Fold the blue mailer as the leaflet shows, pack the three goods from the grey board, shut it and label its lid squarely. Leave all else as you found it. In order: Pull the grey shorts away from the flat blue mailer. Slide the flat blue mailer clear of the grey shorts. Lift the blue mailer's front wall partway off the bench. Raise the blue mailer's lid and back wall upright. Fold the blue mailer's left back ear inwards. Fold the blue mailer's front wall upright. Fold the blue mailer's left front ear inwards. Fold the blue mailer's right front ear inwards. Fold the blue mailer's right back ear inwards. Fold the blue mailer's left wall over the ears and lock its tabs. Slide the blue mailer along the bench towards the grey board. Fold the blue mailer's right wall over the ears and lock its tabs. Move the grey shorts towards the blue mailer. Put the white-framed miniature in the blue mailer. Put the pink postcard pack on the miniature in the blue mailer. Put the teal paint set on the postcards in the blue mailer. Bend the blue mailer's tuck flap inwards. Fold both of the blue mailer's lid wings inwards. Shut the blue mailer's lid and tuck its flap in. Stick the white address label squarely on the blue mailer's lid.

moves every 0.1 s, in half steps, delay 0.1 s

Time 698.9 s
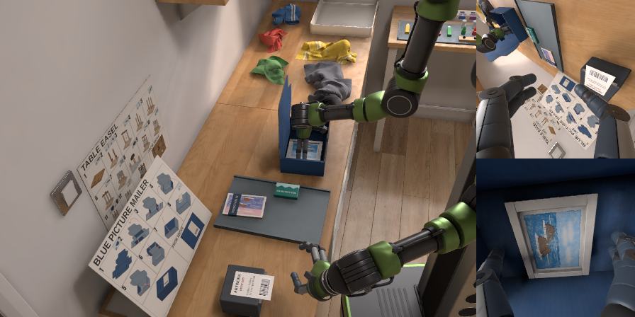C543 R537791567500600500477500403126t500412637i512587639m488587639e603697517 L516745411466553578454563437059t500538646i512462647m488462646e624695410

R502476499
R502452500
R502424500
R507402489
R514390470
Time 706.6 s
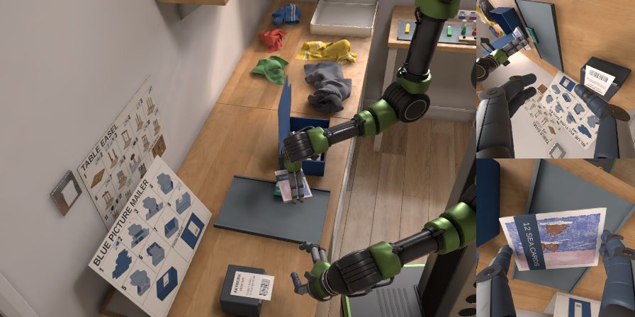C543 R522767503499600499509500400126t500423644i512574646m488574646e604697511 L517745411466553578454563437059t500538646i512462647m488462646e624695410

R581498557501558496500
R558500601500534498500
R541500634
R533502648
R532502654
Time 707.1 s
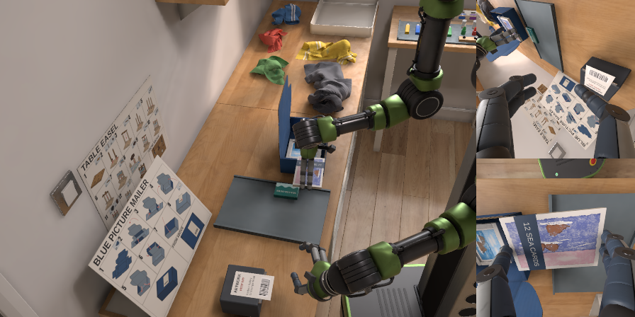C543 R535767518500600499477499403126t500423644i512574646m488574646e615697514 L517745411466553578454563437059t500538646i512462647m488462646e624695410

R530502656
R520504653
R511506655
R499508654
R492510648
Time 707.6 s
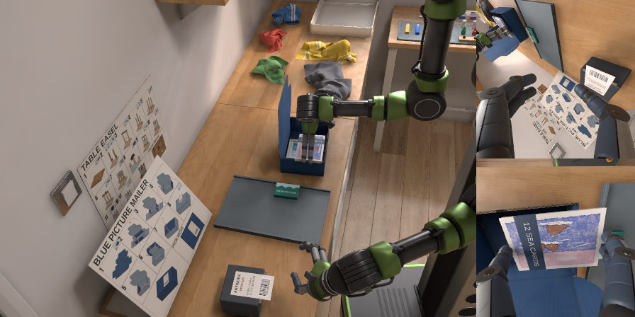C543 R539768549500600498477498403126t500423644i512574646m488574646e618697512 L517745411466553578454563437059t500538646i512462647m488462646e624695410

R492508609
hold
hold
R501498506
hold
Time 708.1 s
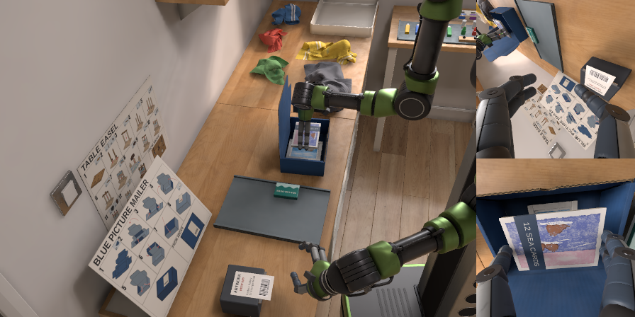C543 R538770566500600499477499403126t500423644i512574646m488574646e611697513 L516745411466553578454563437059t500538646i512462647m488462646e624695410

R502498500502500500500
R500514500
R500544500
R500570498
R502580499
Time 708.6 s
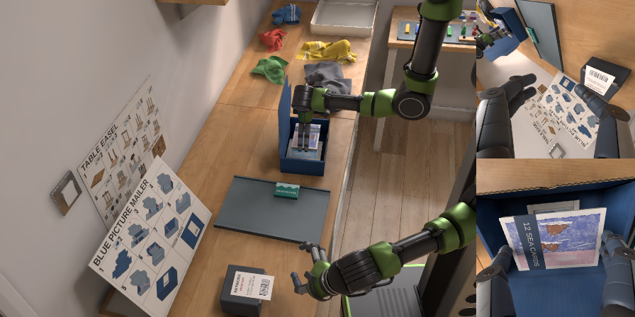C543 R538774566500600500477500403126t500423644i512574646m488574646e610697513 L516745411466553578454563437059t500538646i512462647m488462646e624695410

R502572499
R502552500
R502536499
R502524499
R502516500
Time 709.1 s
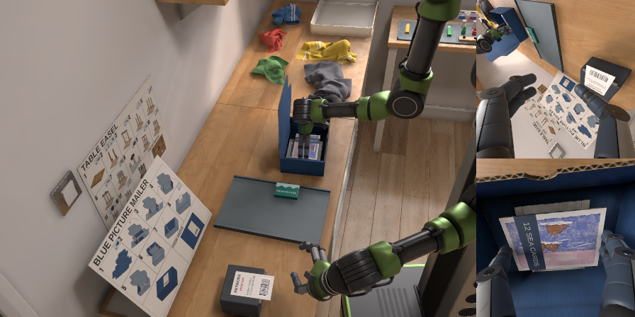C543 R538786566500600500477500403126t500423644i512574646m488574646e607697515 L516745411466553578454563437059t500538646i512462647m488462646e624695410

R502508500
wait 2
Rt500516506i500486504m500487504
Rt500505502i500495501m500496501
Rt500499500i500501500m500501500
Rt500498499i500502500m500502500
Rt500497498i500503499m500503499
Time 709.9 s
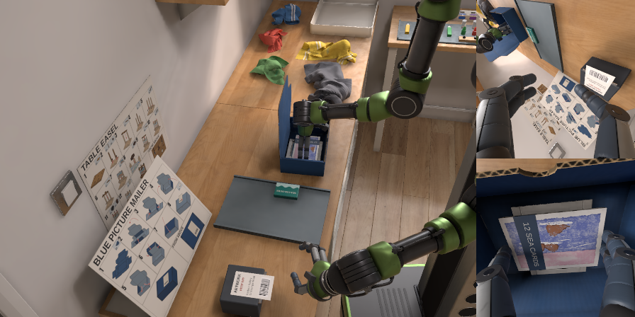C543 R538788566500600500477500403126t500421643i512576645m488576645e606697516 L516745411466553578454563437059t500538646i512462647m488462646e624695410

Rt500496497i500503498m500503498
Rt500494496i500507496m500507496
Rt500497498m500506496
hold
Ri500501499
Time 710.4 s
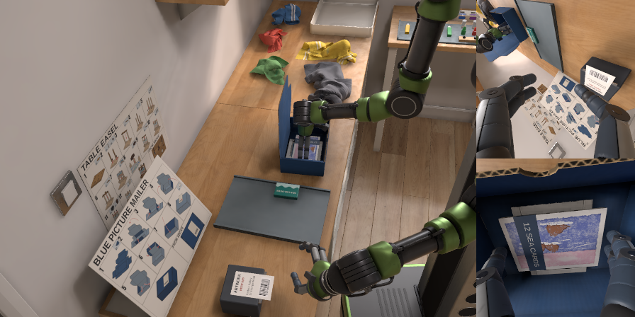C543 R538788566500600500477500403126t500415640i512583642m488583642e606697516 L516745411466553578454563437059t500538646i512462647m488462646e624695410

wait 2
R502496500
R502488499
R502474499
R500446498
R500424500
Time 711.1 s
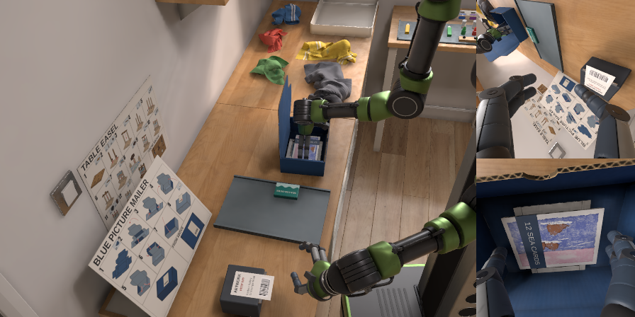C543 R538786566500600500477500403126t500415640i512583641m488584641e606697515 L516745411466553578454563437059t500538646i512462647m488462646e624695410

R500434500
R502460499
hold
hold
hold
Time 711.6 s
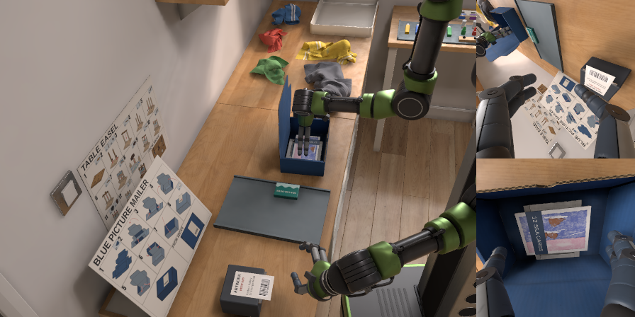C543 R538776566500600500477500403126t500415640i512583641m488584641e610697514 L517745411466553578454563437059t500538646i512462647m488462646e624695410

R508466475t500504502i500496502m500496502
R515440446t500511506i500488506m500488506
R517440407i500489505
R513462380t500509504i500490504m500490504
R503486363t500511501i500489501m500490501
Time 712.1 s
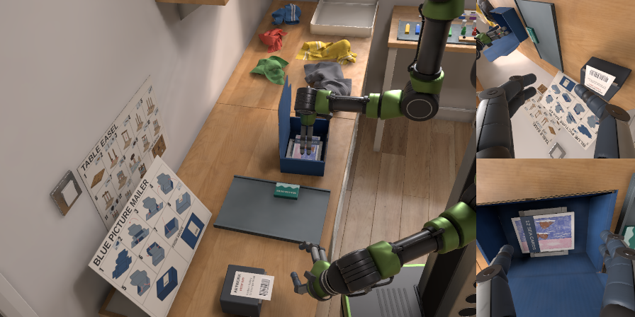C543 R540769557500600501477501403126t500425645i512573646m488574646e615697512 L516745411466553578454563437059t500538646i512462647m488462646e624695410

R494496356t500513500i500487500m500487500
R484498356t500511500i500489500m500488500
R480498357t500502500i500499500m500498500
R476498356t500511501i500492501m500491501
R477498360496496499500t500501500i500499500m500498500
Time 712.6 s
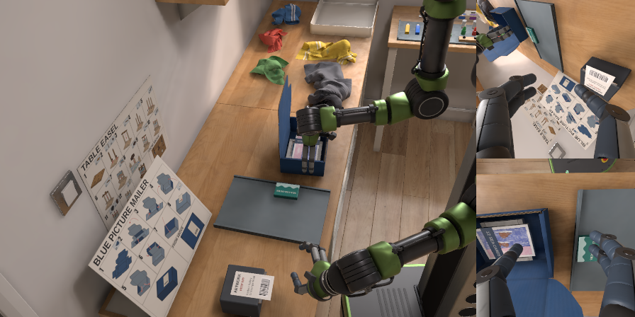C543 R537767529500600501477501403105t500438646i512560647m488561647e619697513 L516745411466553578454563437059t500538646i512462647m488462646e624695410

R474500389498482500500t500510501i500491501m500491501
R474500423498462500500t500498500i500501500m500501500
R470502462498442500500t500507500i500495500m500494500
R470504486498430500500t500497499i500502499m500503499
R471504501498422500500i500502499
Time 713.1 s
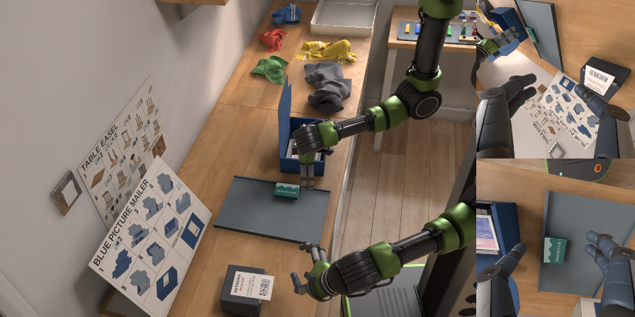C543 R531768511500600501498501400090t500447647i512554647m488553647e613697514 L516745411466553578454563437059t500538646i512462647m488462646e624695410

R469504507498420500500
R469506509500418502500
R467512508500418502500
R469522507500418502500
R469526507500420502500
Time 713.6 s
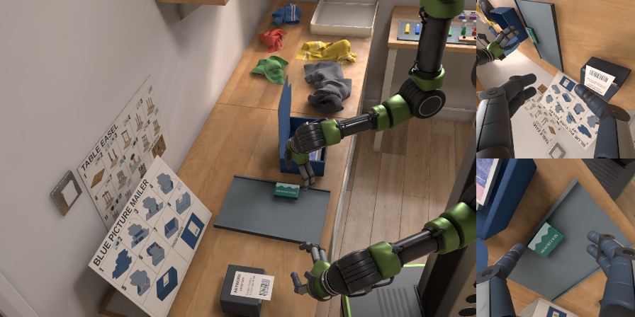C543 R525769512501600500552500415097t500443646i512556646m488557646e616697514 L517745411466553578454563437059t500538646i512462647m488462646e624695410

R471518507500420502500
R469504509500420502500
R469492509500418502500
R469486509499422504500
R478488507501444504500
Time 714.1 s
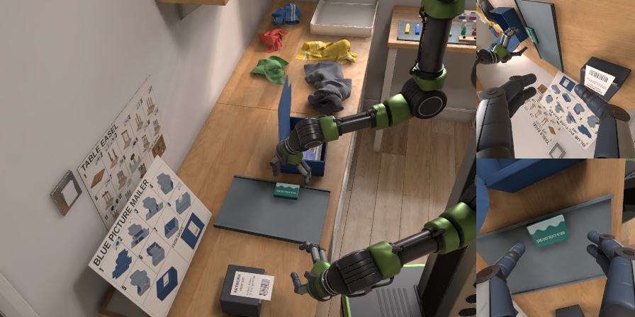C543 R518772513501600500590499457097t500443646i512556646m488557646e617697514 L516745411466553578454563437059t500538646i512462647m488462646e624695410

hold
R497496503
hold
R502498500
hold
hold
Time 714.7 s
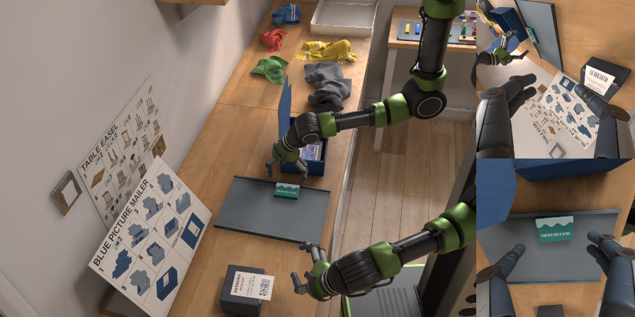C543 R516771514500600500597500474097t500443646i512556646m488557646e617697514 L516745411466553578454563437059t500538646i512462647m488462646e624695410

hold
R502500499
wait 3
R504530501
R504558501
R503576503500502500500
R501572502
R501558502
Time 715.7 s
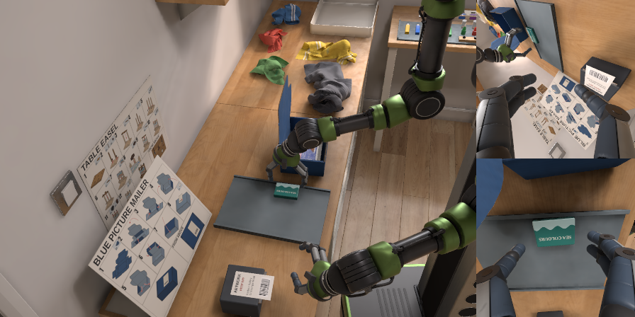C543 R516778514500600500597500474097t500443646i512556646m488557646e616697513 L517745411466553578454563437059t500538646i512462647m488462646e624695410

R502544500
R502536500
R504532499
R502522499
hold
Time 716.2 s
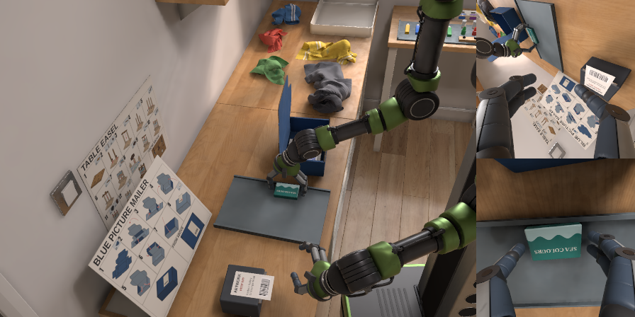C543 R516788514500600500596500473097t500443646i512556646m488557646e612697513 L516745411466553578454563437059t500538646i512462647m488462646e624695410

hold
hold
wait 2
Rt500503500i500495500m500495500
Rt500511500i500488500m500488500
Rt500511500
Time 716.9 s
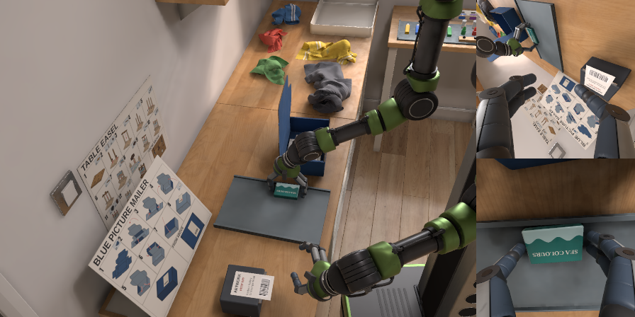C543 R516789514500600500596500473093t500444646i512554646m488554646e611697513 L516745411466553578454563437059t500538646i512462647m488462646e624695410

Rt500504500i500497500m500496500
Rt500508500i500493501m500493501
Rt500515499i500488500m500488500
Rt500517499i500486500m500487500
Rt500518498i500484499m500484499
Rt500517499
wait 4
R500500502
hold
hold
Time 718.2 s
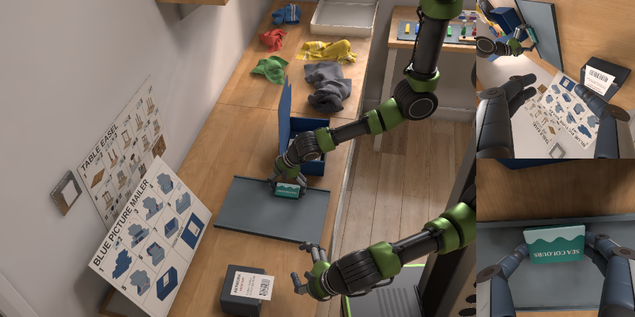C543 R516789514500600500596500473080t500452645i512548647m488548646e611697513 L516745411466553578454563437059t500538646i512462647m488462646e624695410

hold
R502484500
R504468501500502500500
R513442499500512500500
R526426494500526500500
R539428491500546500500
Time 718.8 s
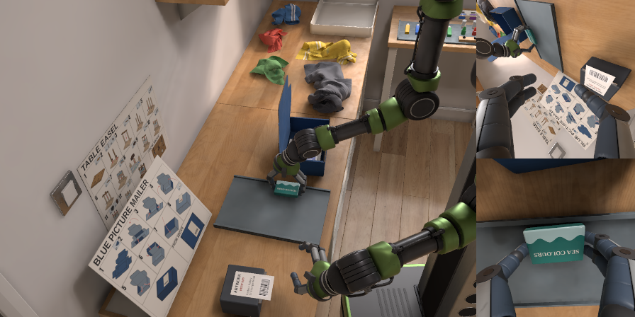C543 R516785514500600500596500472080t500452645i512548647m488548646e613697513 L516745411466553578454563437059t500538646i512462647m488462646e624695410

R546438489500564500500
R548452489500576500500
R544456490500582500500
R539462491500582500500
R533464492500582500500
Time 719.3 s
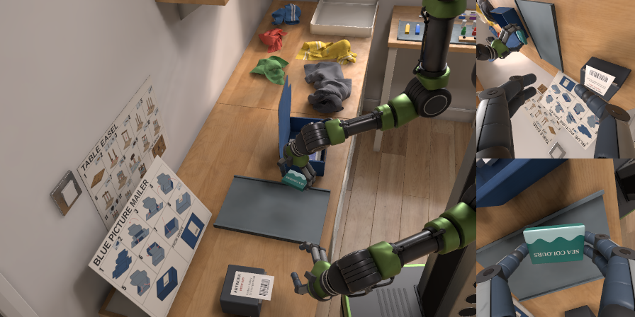C543 R525773512500600500576500435080t500452645i512548646m488548646e621697515 L517745411466553578454563437059t500538646i512462647m488462646e624695410

R531474493500582498500
R528482495500582498500
R526490494500582498500
R524494494500582498500
R522496495500582498500
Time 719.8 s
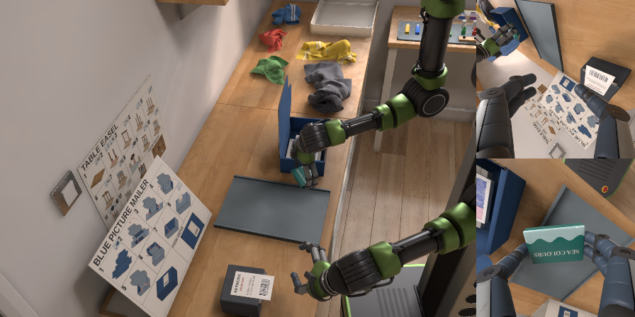C543 R531768511499600500528500404080t500452645i512548646m488548646e618697515 L516745411466553578454563437059t500538646i512462647m488462646e624695410

R520494501500578498500
R520496534500560498500
R521496573500540498500
R523500609
R526500630
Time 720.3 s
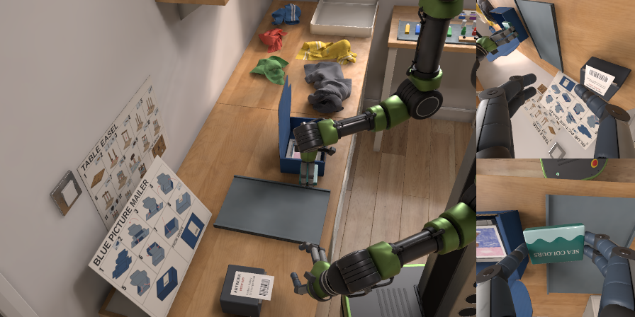C543 R534767515500600500480500402080t500452645i512548646m488548646e615697514 L516745411466553578454563437059t500538646i512462647m488462646e624695410

R525500640500502500500
R524502644
R516504644
R506506644
R495508645
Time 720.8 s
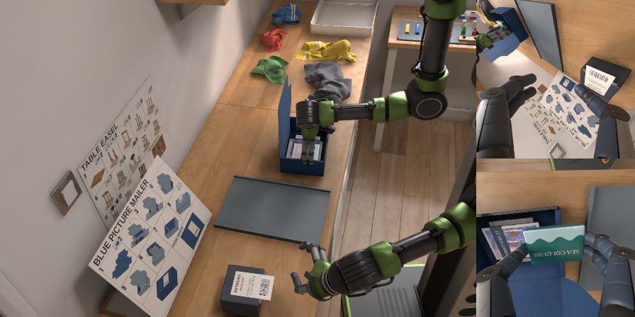C543 R539768542500600499476499403080t500452645i512548646m488548646e618697512 L517745411466553578454563437059t500538646i512462647m488462646e624695410

R491510638
R493508601
R496504557
hold
hold
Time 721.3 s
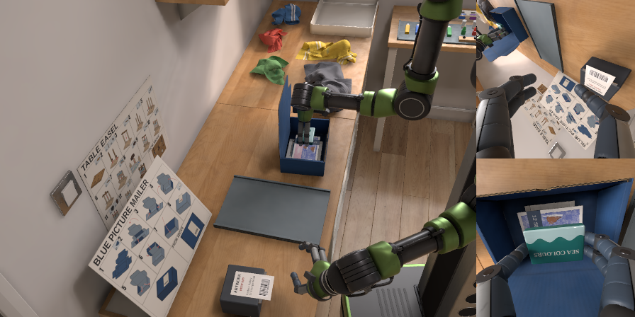C543 R538770566501600499476499403080t500452645i512548646m488548646e610697513 L516745411466553578454563437059t500538646i512462647m488462646e624695410

hold
hold
hold
R500534500
R500564500
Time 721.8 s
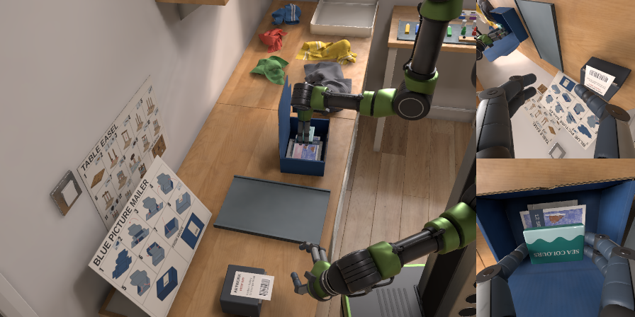C543 R538770566501600500476500403080t500452645i512548646m488548646e610697514 L516745411466553578454563437059t500538646i512462647m488462646e624695410

R502578499
R502566500
R502548500
R502534499
R502518499
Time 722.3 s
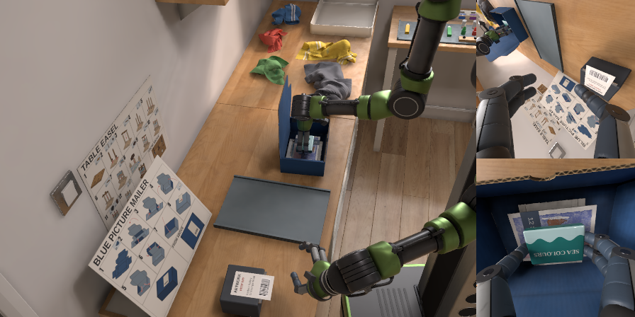C543 R538782566501600500477500403080t500452645i512548646m488548646e607697515 L516745411466553578454563437059t500538646i512462647m488462646e624695410

hold
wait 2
R502500500t500509500i500492500m500492500
Rt500501500i500500501m500500501
Rt500499500i500502500m500502500
Rt500498500i500503500m500503500
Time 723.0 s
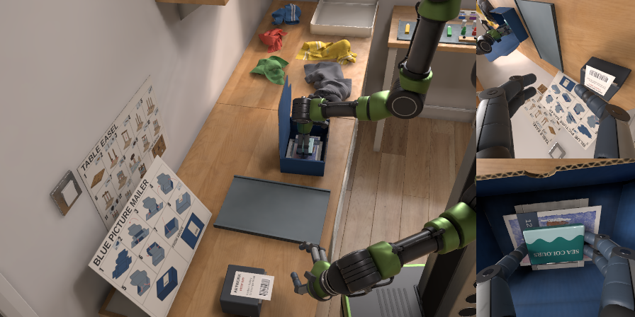C543 R538785566500600500477500403083t500450645i512550647m488550647e606697515 L516745411466553578454563437059t500538646i512462647m488462646e624695410

Rt500497500i500504500m500504500
Rt500492500i500508500m500507500
Rt500493500i500508500m500508500
Rt500496500i500507499m500507499
hold
Ri500499500
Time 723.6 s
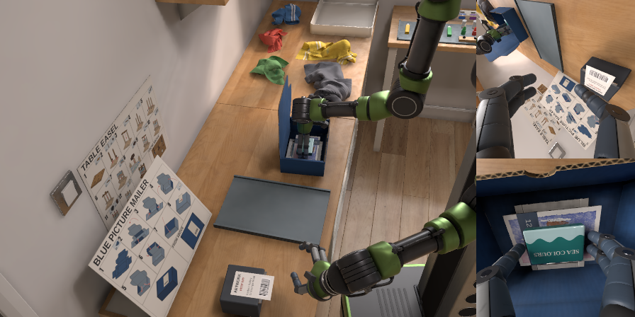C543 R538785566500600500476500403098t500442645i512558647m488558647e606697515 L516745411466553578454563437059t500538646i512462647m488462646e624695410

Rm500498500
hold
Ri500498500
hold
R502486499
R502464499
R500436498
R500412500
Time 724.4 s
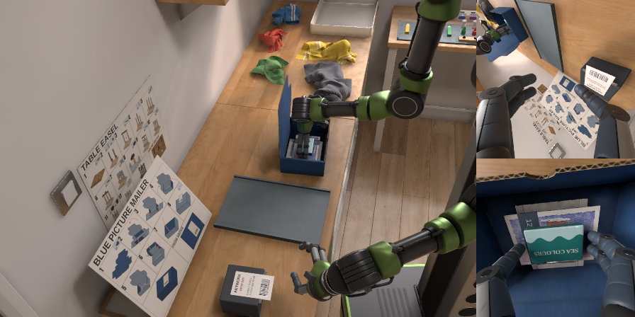C543 R538783566500600500476500403098t500442645i512557646m488557646e607697515 L516745411466553578454563437059t500538646i512462647m488462646e624695410

R502416499
R502442500
hold
hold
R502498500
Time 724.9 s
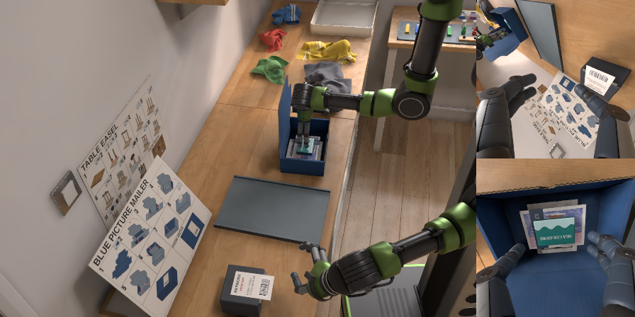C543 R538770566500600500476500403098t500442645i512557646m488557646e610697514 L517745411466553578454563437059t500538646i512462647m488462646e624695410

hold
R502498499
R502490499e502492500 L502490499e500492500
R502478499e500480500 L502478499e500480500
R502470500e500470500 L502470499e500470500
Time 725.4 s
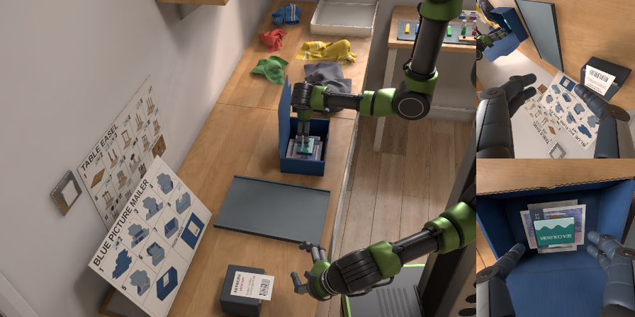C543 R538769566500600500476500403098t500442645i512557646m488557646e610697514 L516744411466553578454563437059t500538646i512462647m488462646e624695410

R502474500e500472500 L502474500e500472500
hold
hold
hold
hold
R504470458482516516500t500509500i500491500m500490500 L490490498516486483500
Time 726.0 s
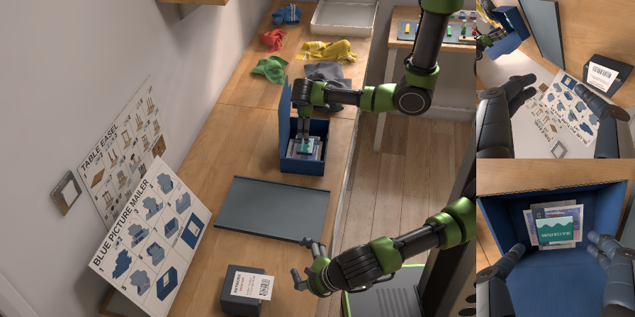C543 R538765566500600500476500403098t500442645i512557646m488557646e610693514 L516740411466553578454563437059t500538646i512462647m488462646e624691410

R504442417463532532500t500512500i500487500m500487500 L478482497533472467500
R502418383446544542500t500512500i500487500m500487500 L467474494545460453500
R495410371438548542500i500494500m500494500 L465474493548456448500
R485408369433548539500t500507500i500495500m500494500 L463472493550456448500
R475408368428546532500t500503500 L462472495550456448500
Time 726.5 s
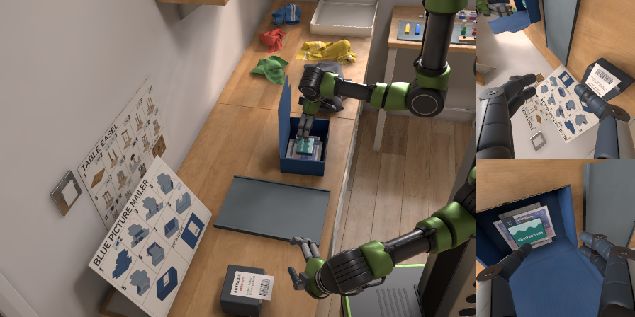C543 R537755551479596479460472413072t500455645i512544646m488544646e619692509 L512737411462544581480582446059t500538646i512462647m488462646e617692407

R466410372426544525500t500502500i500498500m500498500 L462472497550456448500
R459410374425540521500t500511499i500491500m500491500 L462472497550456447500
R452410377424536514500t500503500i500497500m500497500 L464474497550456447500
R447410380426532508500t500507499i500494500m500494500 L464472497550456447500
R439410382425526502500t500497500i500501500m500502500 L464472497550456447500
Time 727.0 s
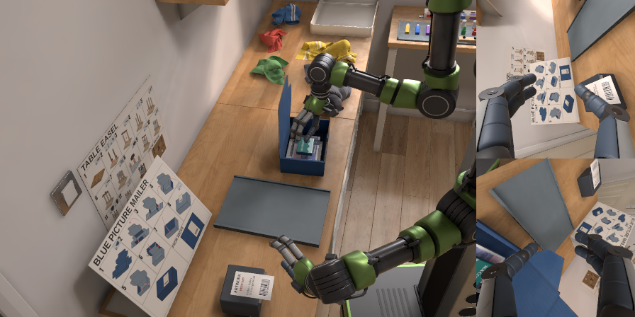C543 R529737524451571449447429452055t500464645i512537646m488537646e624692507 L503731410450531581526594479059t500539646i512462647m488462646e606693403

R432414384426520498500 L464472497550456447500
R425414389427514494500 L464472497550456448500
R418416391428510490500 L466472498547458452500
R410416395431504487500 L476480498535470465500
R410422404435500486500 L488488499519482480500
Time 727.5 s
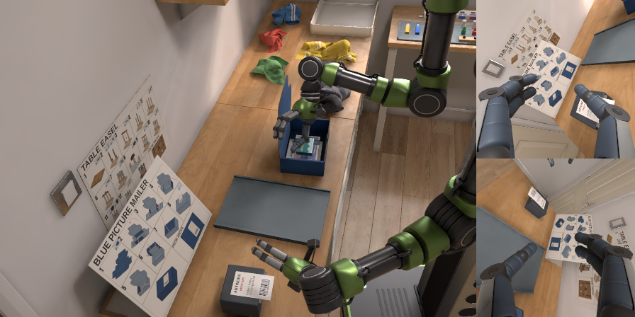C543 R514719500442541429443418500059t500462645i512537646m488538646e617693511 L495726410436526572559577524059t500539646i512462647m488462646e600692400

R432442432453498488500
L502498500502498499500
hold
hold
R502498499
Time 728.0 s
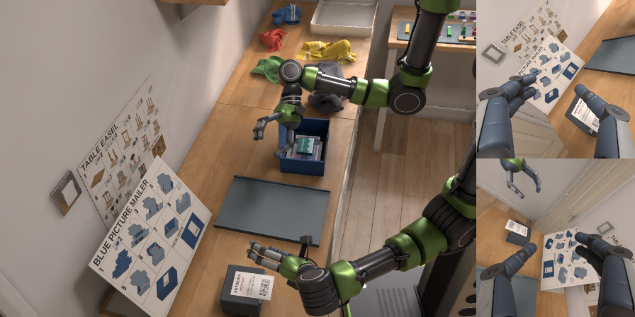C543 R502708487444522420437426523059t500462645i512537646m488538646e605693515 L493724409433526570563569535059t500539646i512462647m488462646e599692399

hold
B500497498
B499490493
B497479485
B495467477
